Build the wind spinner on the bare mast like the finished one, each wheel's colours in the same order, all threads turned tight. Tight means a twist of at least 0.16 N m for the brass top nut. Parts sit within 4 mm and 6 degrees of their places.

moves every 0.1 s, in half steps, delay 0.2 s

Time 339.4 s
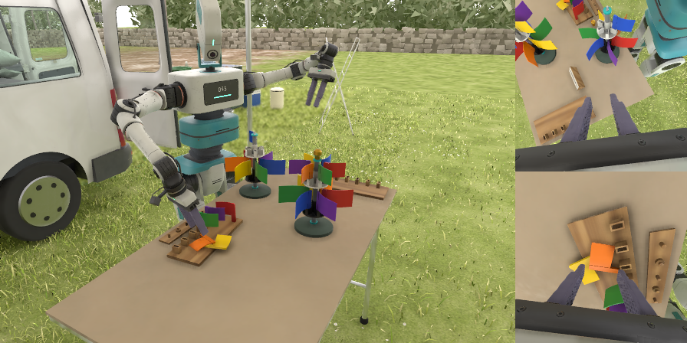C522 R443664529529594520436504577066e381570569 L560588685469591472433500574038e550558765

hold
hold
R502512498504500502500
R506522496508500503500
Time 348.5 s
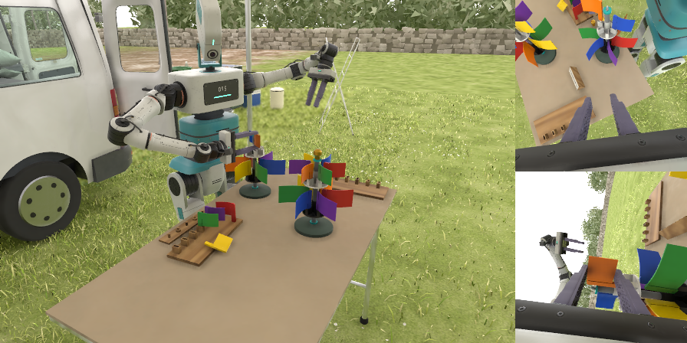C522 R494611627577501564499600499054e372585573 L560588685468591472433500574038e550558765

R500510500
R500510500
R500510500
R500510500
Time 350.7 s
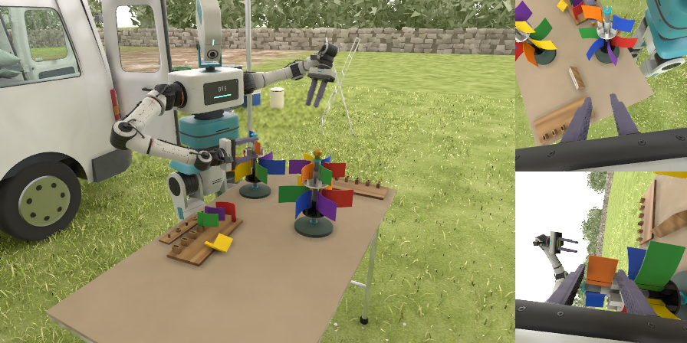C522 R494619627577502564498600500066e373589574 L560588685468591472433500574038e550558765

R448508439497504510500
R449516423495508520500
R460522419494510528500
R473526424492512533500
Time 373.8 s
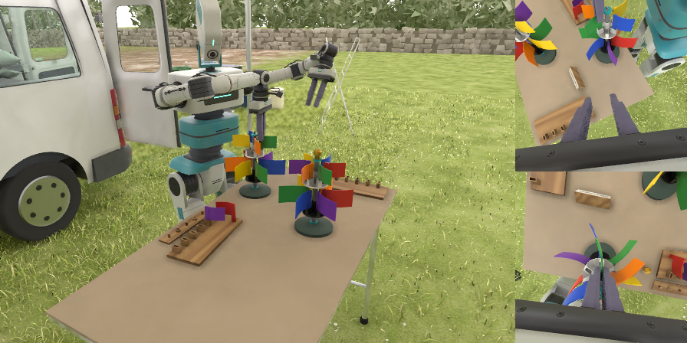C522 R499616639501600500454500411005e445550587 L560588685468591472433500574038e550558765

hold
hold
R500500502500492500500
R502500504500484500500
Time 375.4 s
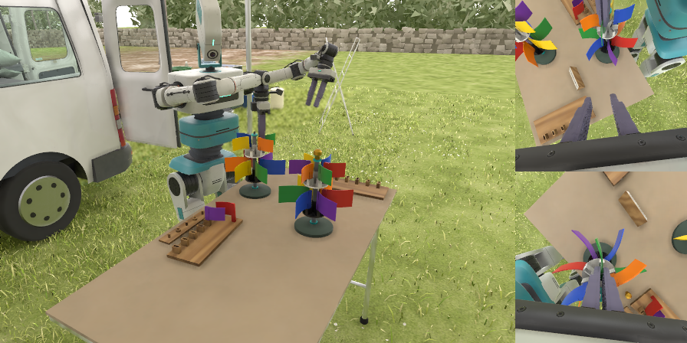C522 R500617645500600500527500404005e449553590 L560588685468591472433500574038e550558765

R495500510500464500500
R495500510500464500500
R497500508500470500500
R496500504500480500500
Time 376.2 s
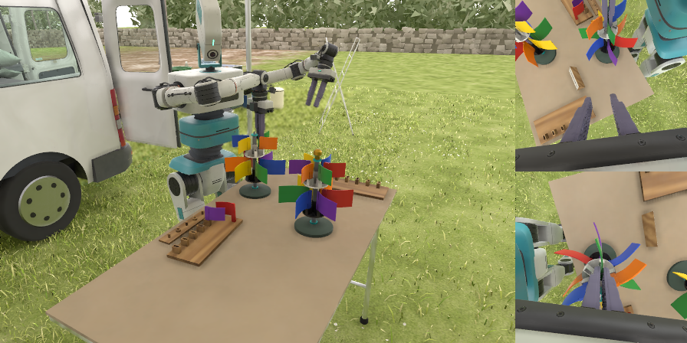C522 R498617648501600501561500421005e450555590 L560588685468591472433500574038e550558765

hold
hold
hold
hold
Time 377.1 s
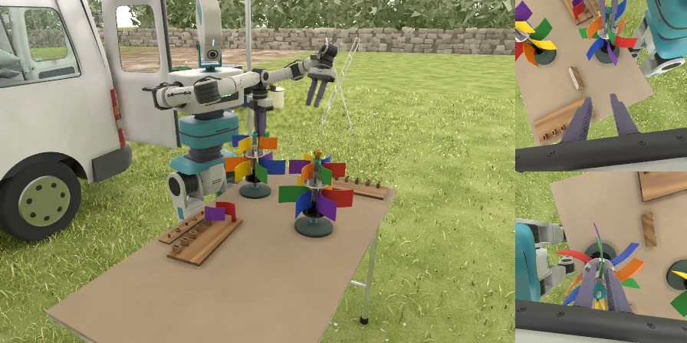C522 R498611648501600501561500421020e449552591 L560588685468591472433500574038e550558765

R473424454498518504500e461456483
R459446433498524504500e438450470
R450476421498528506500e429468461
R446502415498532506500e429496455
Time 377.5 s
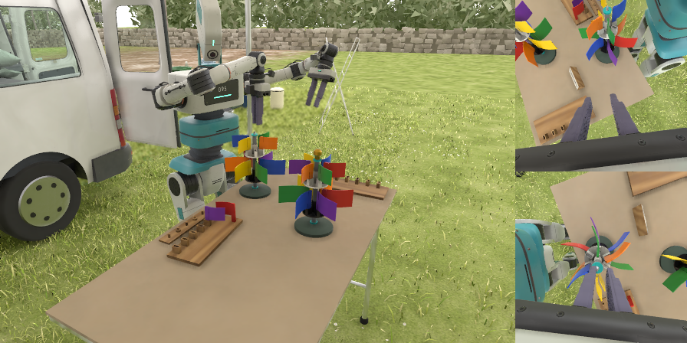C522 R492596638499600499551500414020e440542587 L560588685468591472433500574038e550558765

R448524415498532506500
R450536417498530506500
R450544421499528508500
R451546423499528508500
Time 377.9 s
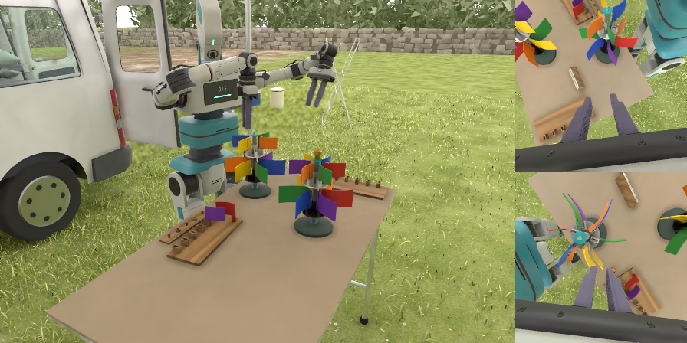C522 R481599620495600500529501404020e424544577 L560588685468591472433500574038e550558765

R453550423498528506500
R453552425498528506500
R453554427498528506500
R455556427498526506500
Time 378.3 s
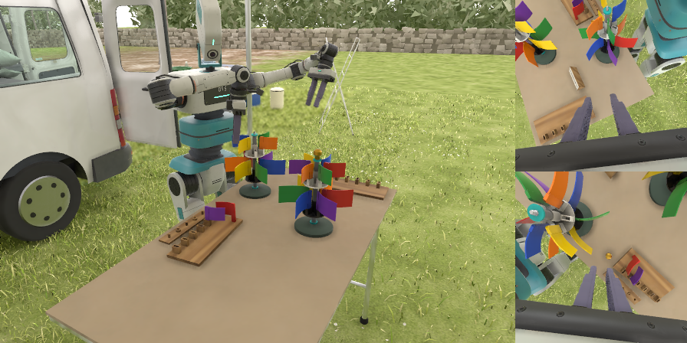C522 R470610603490599501507502400020e409552570 L560588685468591472433500574038e550558765

R457556429498526506500
R457558429498526506500e448520496
R457558429498526504500e448522498
R457558431498526504500e454526499
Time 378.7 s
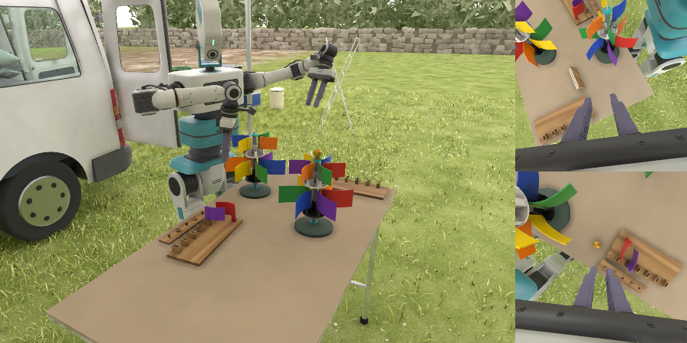C522 R460623587486599503486501401020e396558568 L560588685468591472433500574038e550558765

R457562433498526506500
R459566435498524506500
R464570438498522504500
R466572448500520502500
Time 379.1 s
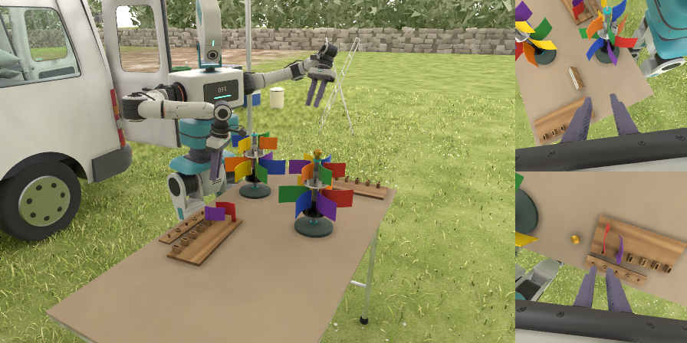C522 R452635574483598506469500405020e389563568 L560588685468591472433500574038e550558765

R478564465500512502500
R489550483498506502500
R498528496
hold
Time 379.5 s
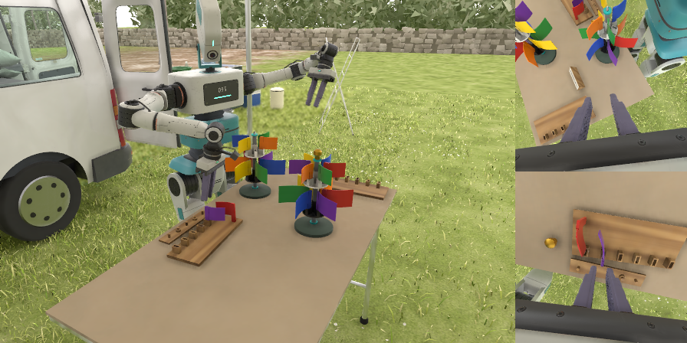C522 R445651564481598508457500410020e385570568 L560588685469591472433500574038e550558765

hold
hold
R502518500
R504538500
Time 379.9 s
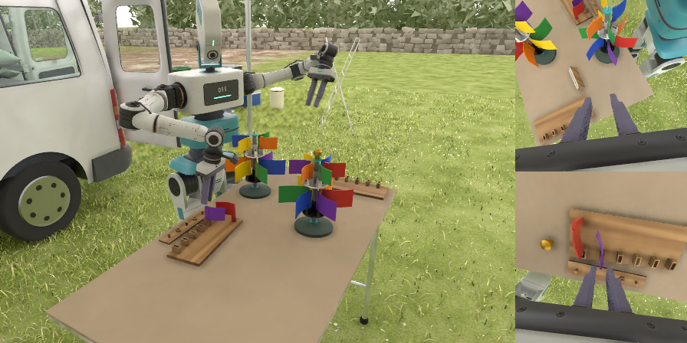C522 R445652564481598508457499410020e385570568 L560588685468591472433500574038e550558765

R502544500
R500538500
R500522500
R500508500
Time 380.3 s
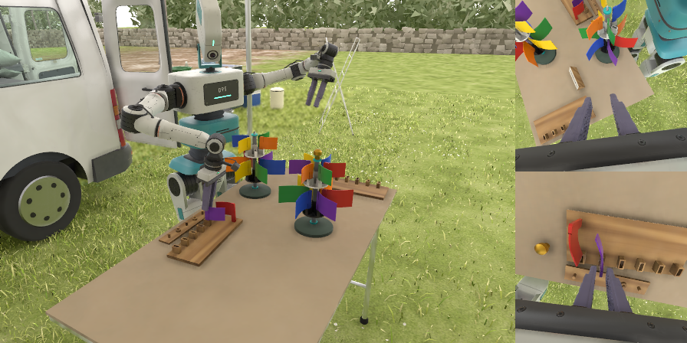C522 R446661563481598508457499410020e387574568 L560588685468591472433500574038e550558765

hold
hold
R500500500500500500480
hold
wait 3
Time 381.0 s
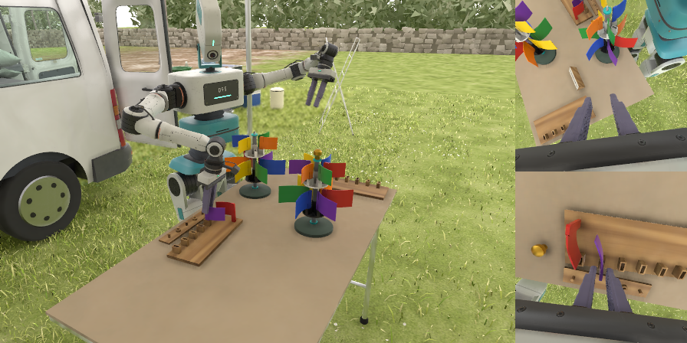C522 R446662563481598508457499410020e387574568 L560588685468591472433500574038e550558765

hold
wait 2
R500476500
R502450502
R509426509500504500500
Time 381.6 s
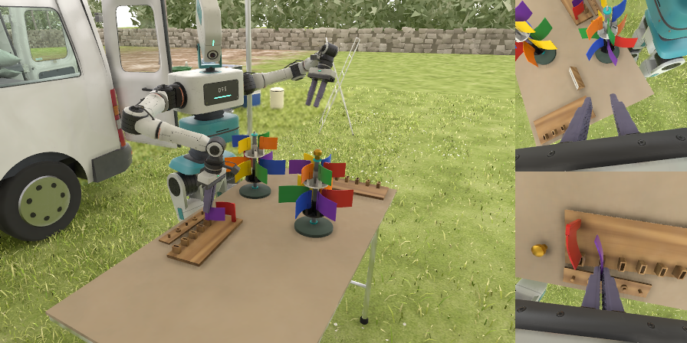C522 R446662563481598508457499410005e387574568 L560588685468591472433500574038e550558765

R515414521500510500500
R527416536500516500500
R538426552500522500500
R546434561500526500500
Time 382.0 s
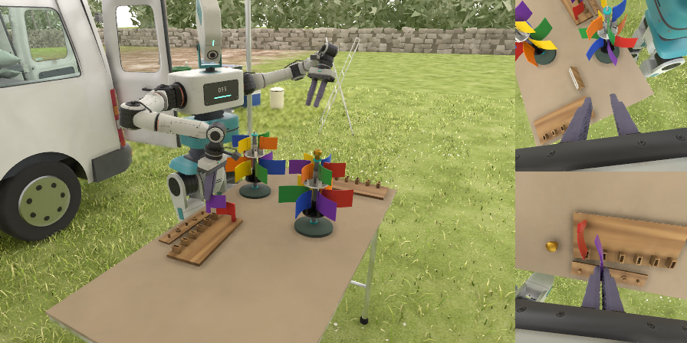C522 R448645567482598508452499412005e387568568 L560588685468591472433500574038e550558765

R549440565500530500500
R551444569502532500500
R553450571502532500500
R555452570500532498500e552470504
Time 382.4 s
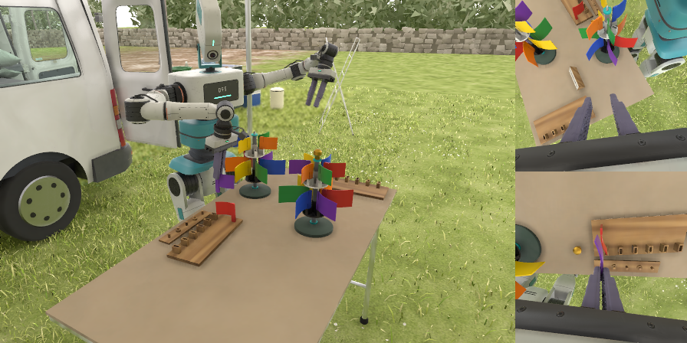C522 R457632578484598511437498422005e393564568 L560588685468591472433500574038e550558765

R555454572500532498500
R555454572500532498500
R555456572500534498500
R555458572500534498500
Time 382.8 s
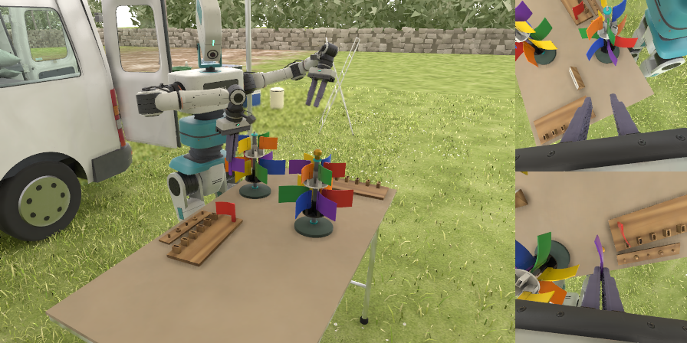C522 R470619596488598514419499442005e407557569 L560588685469591472433500574038e550558765

R555458574502532498500
R553462579502532500500
R552466581500532500500
R548476583500530498500
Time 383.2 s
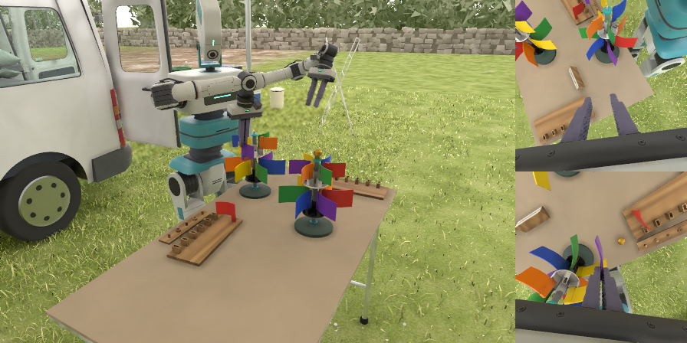C522 R483610613493598516407499464005e420551574 L560588685469591472433500574038e550558765

R542490581500526498500e548472531
R524508564500518498500e536484524
R507520546
R500516524502502500500
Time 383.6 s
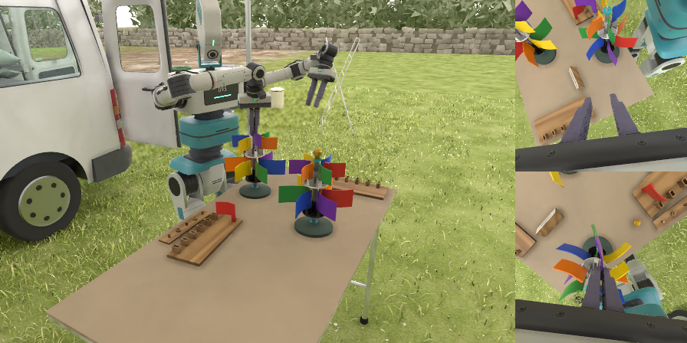C522 R493606631497599516401500485005e432545580 L560588685469591472433500574038e550558765

hold
hold
hold
R500504498498500498500
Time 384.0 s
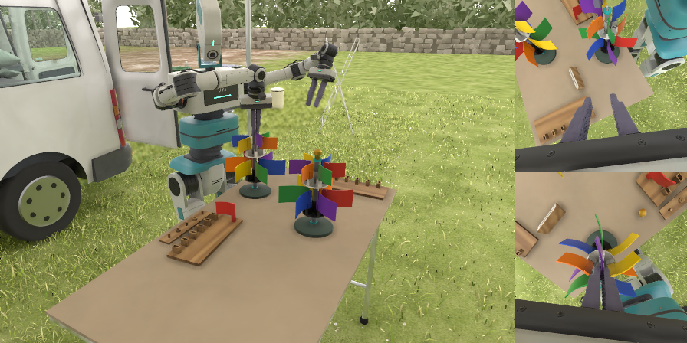C522 R493608635497598517401500487005e433546581 L560588685468591472433500574038e550558765

R500508500494502498500
R500510500492502499500
R500510500
R500510500
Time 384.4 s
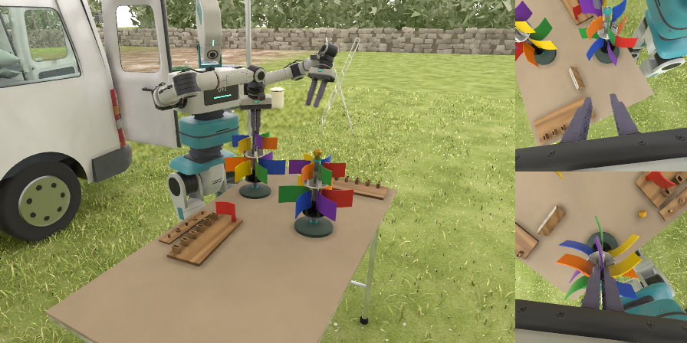C522 R493610635499599514401500488005e433545581 L560588685468591472433500574038e550558765

R500510500
R500510500
R500510500
R500510500
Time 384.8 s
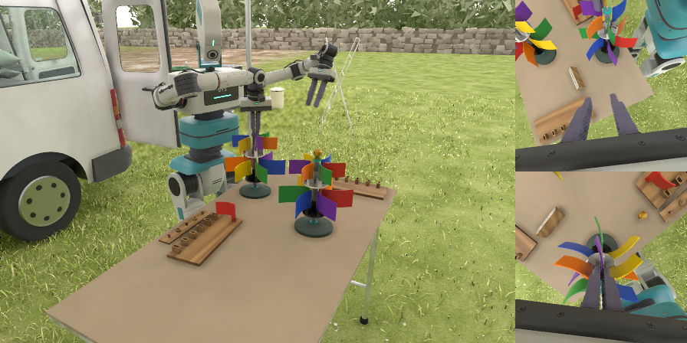C522 R493612635499599513401500488005e434546581 L560588685468591472433500574038e550558765

R500510500
R500510500
R500512500
R500512500
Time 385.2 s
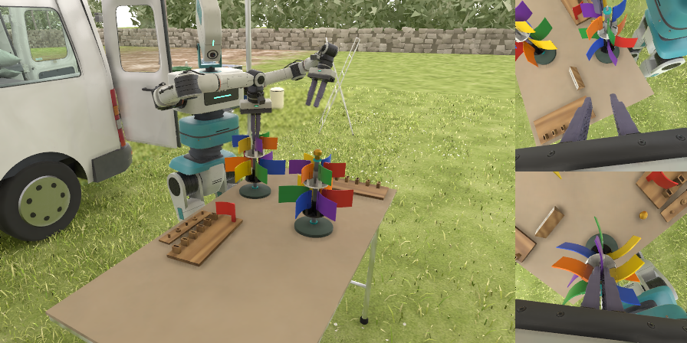C522 R493614635499599513401500488005e434547581 L560588685468591472433500574038e550558765

R500510500
R500508500
hold
hold
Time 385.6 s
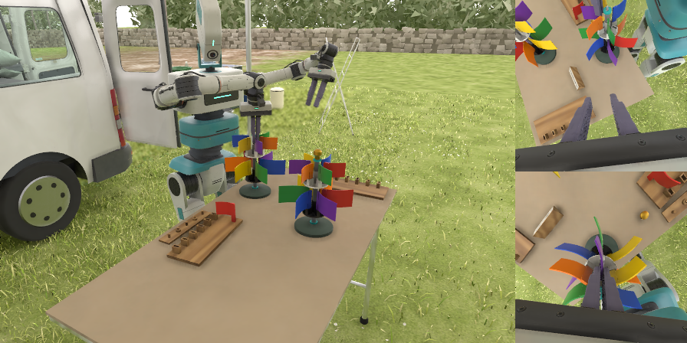C522 R493617635499599513401500488005e434548581 L560588685468591472433500574038e550558765

hold
R500500500500500500515
hold
hold
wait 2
